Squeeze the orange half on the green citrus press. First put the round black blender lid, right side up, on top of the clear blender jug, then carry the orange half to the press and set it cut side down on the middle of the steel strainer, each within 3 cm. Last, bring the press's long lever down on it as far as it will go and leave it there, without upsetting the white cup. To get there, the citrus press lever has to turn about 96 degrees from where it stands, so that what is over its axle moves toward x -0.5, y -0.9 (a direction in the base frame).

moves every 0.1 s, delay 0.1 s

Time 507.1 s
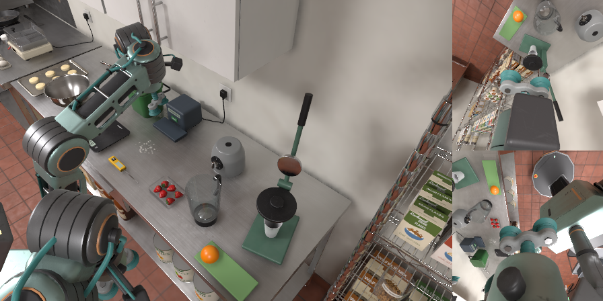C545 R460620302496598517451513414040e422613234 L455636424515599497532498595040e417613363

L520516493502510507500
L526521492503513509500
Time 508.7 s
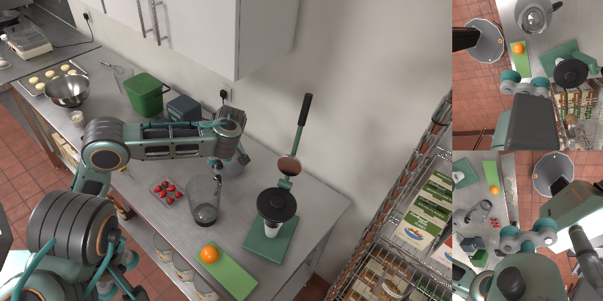C545 R460620302496598517451513414040e422613234 L496678415482596521592509537040e437621373

L528534496501519498500
L528534495501518497500
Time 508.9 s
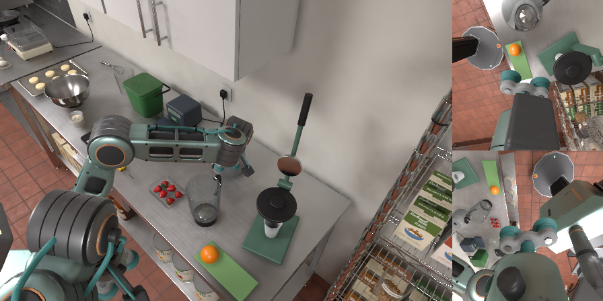C545 R460620302496598517451513414040e422613234 L503687414486596525597509521040e439622377

R500500500 L529534494500518495500
L530534494499518493500
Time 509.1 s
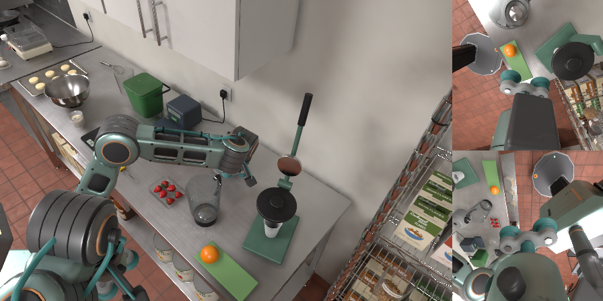C545 R460620302496598517451513414040e422613234 L507692413489596527599508512040e442624380

L530533494499517492500
L529533493498516490500
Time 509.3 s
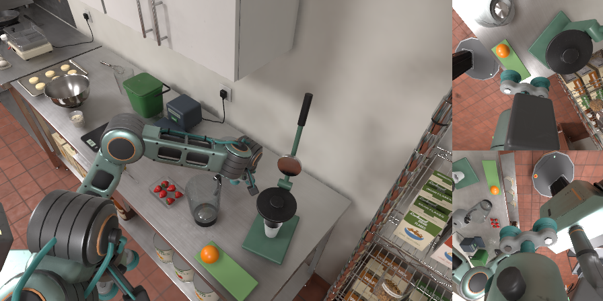C545 R460620302496598517451513414040e422613234 L514699412497596527600504498040e444627384

L529531492498516489500
L529529493497514487500
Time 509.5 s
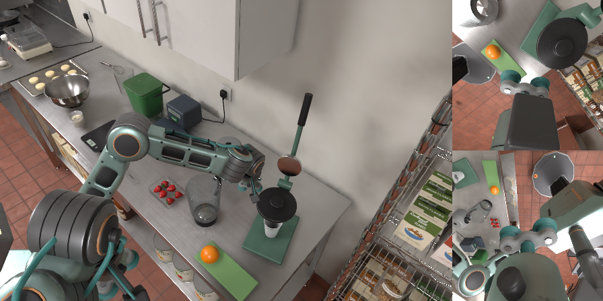C545 R460620302496598517451513414040e422613234 L521708409508596525599496484040e445629388

L529526494497512486500
L528523494497511485500
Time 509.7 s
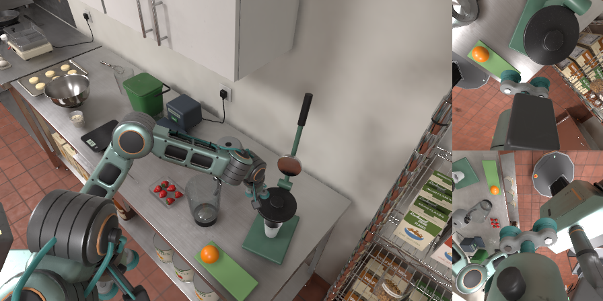C545 R460620302496598517451513414040e422613234 L526713408516596523597489476040e447632392

L523519495497509487500
L517514497497507490500
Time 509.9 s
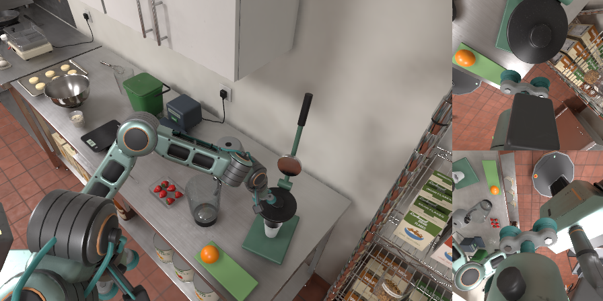C545 R460620302496598517451513414040e422613234 L533719406530594518592477468040e448635397

L510508499498504494500
hold
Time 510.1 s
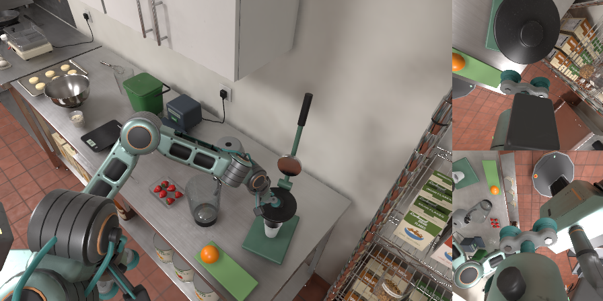C545 R460620302496598517451513414040e422613234 L536722406536592514589471464040e448637400

L500500500
L499500499500500499500
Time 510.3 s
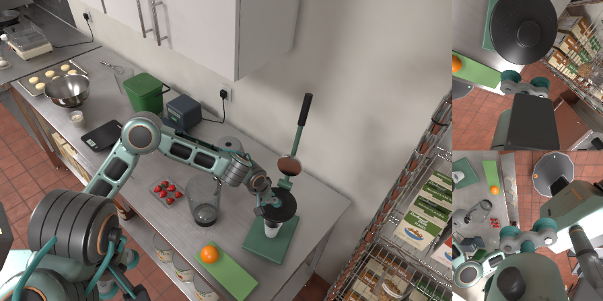C545 R460620302496598517451513414040e422613234 L537722406537592514588470464040e449638401

hold
hold
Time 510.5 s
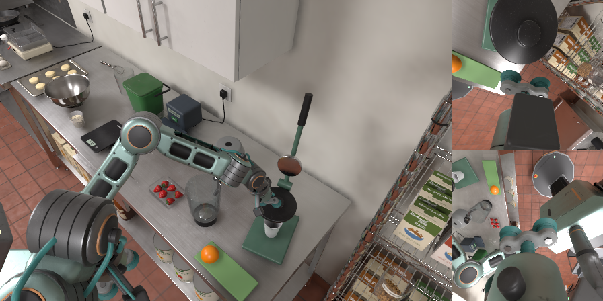C545 R460620302496598517451513414040e422613234 L537722406538591514588469464040e448638401

L501502501501500501500
L504512502503499504500
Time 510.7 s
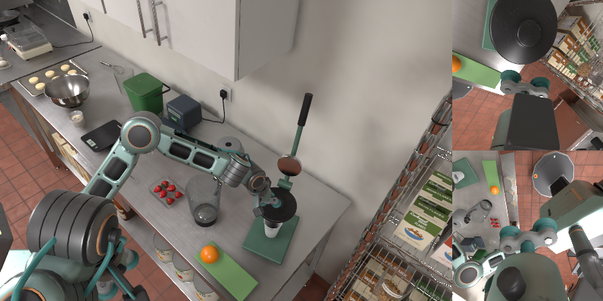C545 R460620302496598517451513414040e422613234 L537722406538591514588469464040e448638401

L508524504506498507500
L511535505508498510500
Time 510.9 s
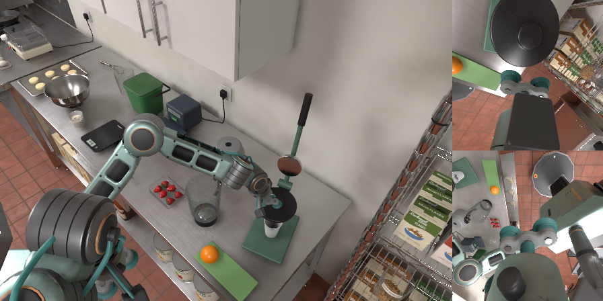C545 R460620302496598517451513414040e422613234 L538725406535592517589473464040e450638400

L513538505508498510500
L511534504506498507500
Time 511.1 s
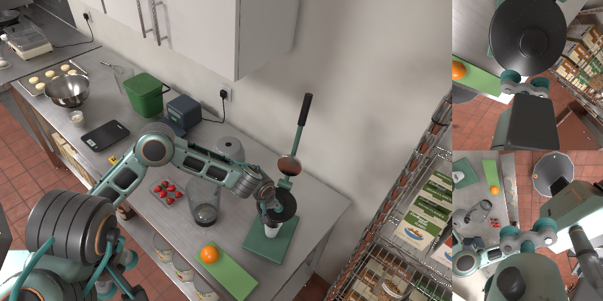C545 R460620302496598517451513414040e422613234 L540733408527593523591482464040e457642395

L507526505503499503500
L504518506
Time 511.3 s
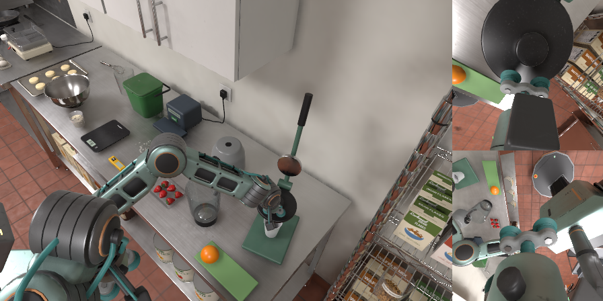C545 R461620301496598517451513414040e422613234 L543740408523594527593488465040e464648391

L503512506
L501507504
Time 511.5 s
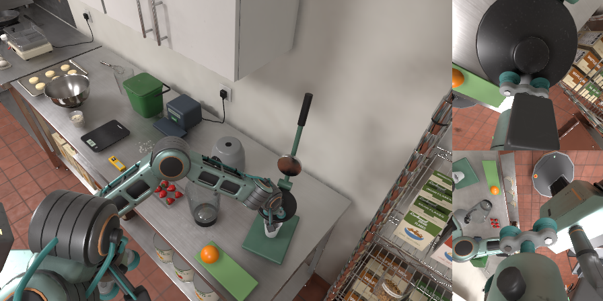C545 R460620302496598517451513414040e422613234 L543743410523594527593488464040e466651391

hold
hold
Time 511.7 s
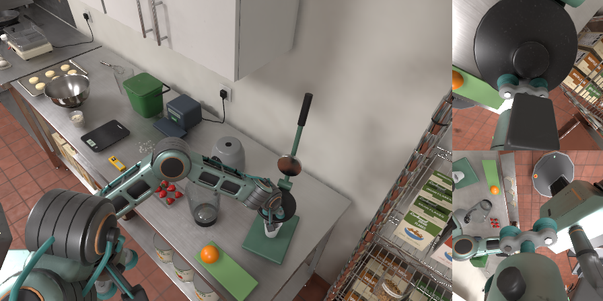C545 R460620302496598517451513414040e422613234 L544744410523594527593488464040e467652391

L501501499501500500460
hold
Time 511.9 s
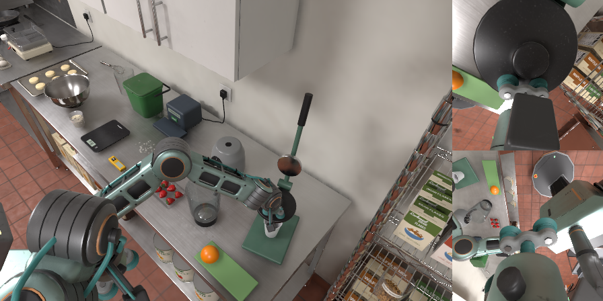C545 R460620302496598517451513414040e422613234 L544744410523594527593488464040e467652391

L500501499500500500500
L500501500
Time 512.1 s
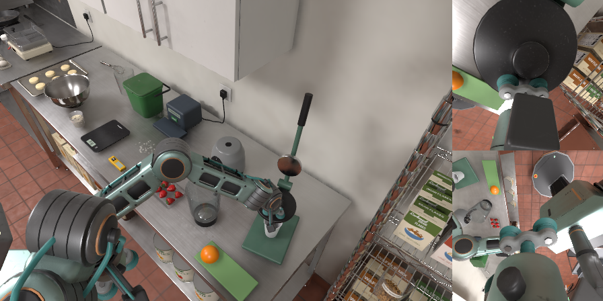C545 R460620302496598517451513414040e422613234 L544744410523593528593488464000e467652391

hold
hold
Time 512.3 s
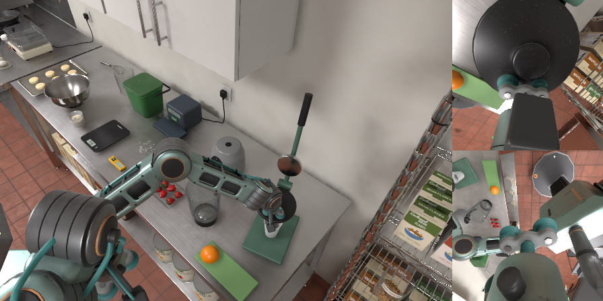C545 R460620302496598517451513414040e422613234 L544744410522594527593488464000e467652391

hold
L501500500
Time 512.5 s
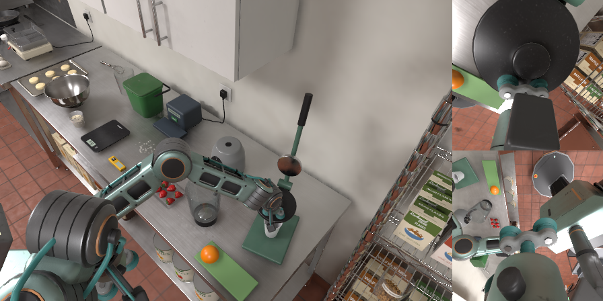C545 R460620301496598517451513414040e422613234 L544744410522594527593488465000e467653391

hold
hold
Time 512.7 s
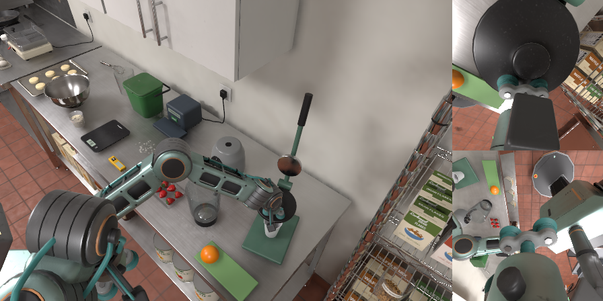C545 R460620302496598517451513414040e422613234 L544744410522594526593489465000e467653391

hold
L497487499501501499500
